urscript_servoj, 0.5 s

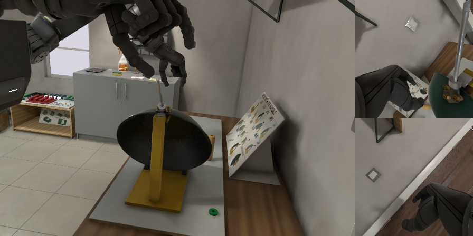R joints 69 55 -34 113 39 -73 40, 603 -281 509, 63 0 -78, 78 0 63, 29, tips 13 9 104, 13 65 105, 5 36 62, -8 34 55, -18 33 50. L joints 138 39 -131 114 73 -64 70, 545 192 376, 10 24 -96, -99 3 -10, 20, tips 13 -17 105, 13 -62 105, 5 -37 62, -8 -33 55, -18 -33 50. Torso joints 784. Base. Camera 655 -575 538, -11 94 -33, 99 15 8
servoj([1.2046, 0.9592, -0.5967, 1.9655, 0.6819, -1.2685, 0.6956]) # right
rq_move(164) # right
set_thumb([0.013, 0.009, 0.104]) # right
set_index([0.013, 0.065, 0.105]) # right
set_middle([0.005, 0.036, 0.062]) # right
set_ring([-0.008, 0.034, 0.055]) # right
set_little([-0.018, 0.033, 0.050]) # right
servoj([2.4045, 0.6878, -2.2810, 1.9978, 1.2745, -1.1197, 1.2185]) # left
rq_move(190) # left
set_thumb([0.013, -0.017, 0.105]) # left
set_index([0.013, -0.062, 0.105]) # left
set_middle([0.005, -0.037, 0.062]) # left
set_ring([-0.008, -0.033, 0.055]) # left
set_little([-0.018, -0.033, 0.050]) # left
set_torso([0.784])
set_base([0.000, 0.000, 0.0000])

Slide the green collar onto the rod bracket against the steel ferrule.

servoj([1.2034, 0.9605, -0.5966, 1.9651, 0.6817, -1.2678, 0.6953]) # right
rq_move(178) # right
set_thumb([0.013, 0.013, 0.104]) # right
set_middle([0.005, 0.036, 0.063]) # right
servoj([2.2076, 1.1697, -2.1619, 1.9696, 1.0945, -0.8407, 0.9346]) # left
rq_move(191) # left
set_index([0.013, -0.063, 0.106]) # left
set_ring([-0.008, -0.034, 0.055]) # left
set_little([-0.018, -0.033, 0.051]) # left
set_base([0.000, 0.000, 0.0001])
